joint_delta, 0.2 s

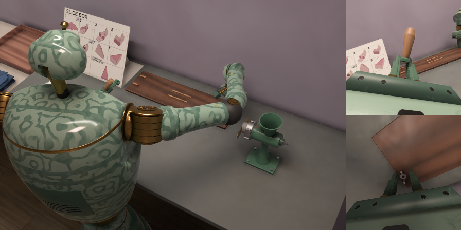R joints 62 50 -66 61 -135 94 -163, 523 -448 884, -1 0 -100, 59 81 0, 31. L joints 40 47 -88 120 -56 -62 98, 438 80 1024, 86 -49 14, -36 -78 -52, 16. Torso joints 391. Base. Camera -667 -568 2119, 65 22 -72, 22 -97 -9

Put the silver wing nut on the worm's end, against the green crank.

R500499500498500500499469 L500500500500499500501484 B500500500
